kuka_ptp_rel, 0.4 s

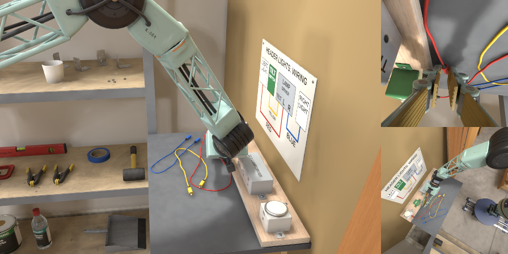R joints -13 66 82 -100 -50 42, 928 469 29, 6 79 -61, -100 8 0, 14. Torso joints 221. Camera 694 -598 689, 11 88 -46, 99 -12 0

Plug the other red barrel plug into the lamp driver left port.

GRIP(0.0)
